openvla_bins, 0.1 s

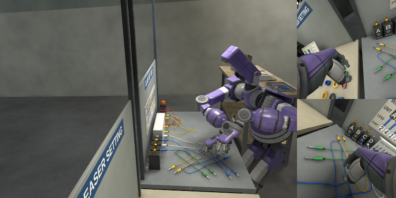R 409 369 1490, 4 96 27, -99 0 13, 26, tips 15 26 124, 24 67 125, 6 67 125, -10 40 66. L 401 282 1217, 5 95 32, 93 -16 34, 25, tips 15 -27 124, 24 -67 125, 6 -67 125, -10 -40 66. Base. Camera 899, -5 -95 -32

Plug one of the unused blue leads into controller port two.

128 128 128 128 128 128 69 128 128 128 128 128 128 128 128 128 128 128 128 128 128 128 128 128 128 67 128 128 128 128 128 128 128 128 128 128 128 128 128 136 137
